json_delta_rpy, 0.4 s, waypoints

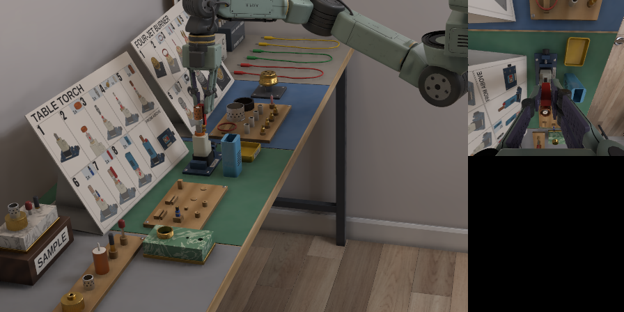R 772 258 153, -1 18 -98, -100 -8 0, 17. Base. Camera 14 1856 877, 35 -82 -44, -93 -37 -6

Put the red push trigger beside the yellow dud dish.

{"arm": {"position": {"x": -95.9, "y": -37.5, "z": -1.7}, "rotation": {"roll": -0.1, "pitch": 0.0, "yaw": -0.1}, "grip": 0.00}, "base": {"forward": -0.1, "left": 0.0, "turn_left": 0.0}}
